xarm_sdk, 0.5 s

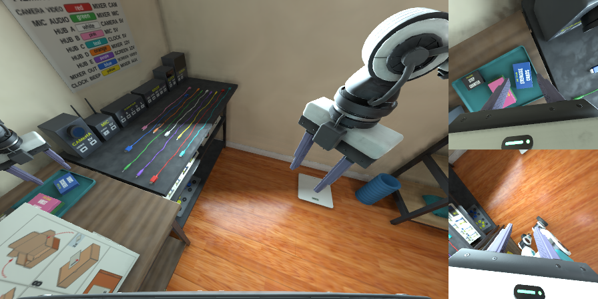R 349 -199 1053, 1 0 -100, -87 -50 -1, 60. L 468 644 883, 8 11 -99, 80 -59 0, 75. Base. Head 0 47. Camera 150 0 1356, 68 0 -73, 0 -100 0
right.set_servo_cartesian([348.6, -199.1, 1053.5, -179.7, -0.1, -60.2])
right.set_gripper_position(400)
left.set_servo_cartesian([468.4, 644.4, 882.9, 180.0, -8.0, 53.6])
left.set_gripper_position(496)
base.move(0.0, 0.0, 0.0)
head.move(-0.1, 47.0)

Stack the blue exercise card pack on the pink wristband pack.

right.set_servo_cartesian([348.7, -199.1, 1053.7, -179.7, -0.1, -60.2])
left.set_servo_cartesian([456.9, 634.7, 836.1, 180.0, -8.0, 53.5])
left.set_gripper_position(463)
base.move(0.1, 0.0, 0.0)
head.move(-0.2, 46.8)
